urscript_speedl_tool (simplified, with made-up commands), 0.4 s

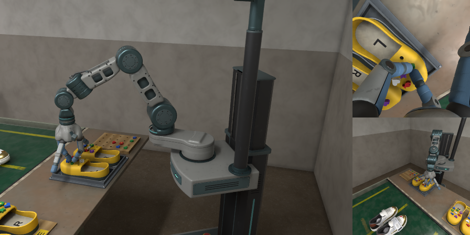R -423 645 1131, 0 100 0, -97 0 24, 0, tips 0 -10 157, 124 0 139, 0 8 158, -124 0 138. Base. Camera 722, 1 37 93, 100 -2 0

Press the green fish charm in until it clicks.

speedl(in_tool([0.002, 0.003, 0.019, 0.00, 0.00, 0.00]), a=5)
rq_move(255)
set_thumb([0.000, 0.005, -0.004])
set_index([-0.008, 0.000, 0.006])
set_middle([0.000, -0.010, -0.006])
set_ring([0.008, 0.000, 0.008])
set_base([0.000, 0.000, 0.000])
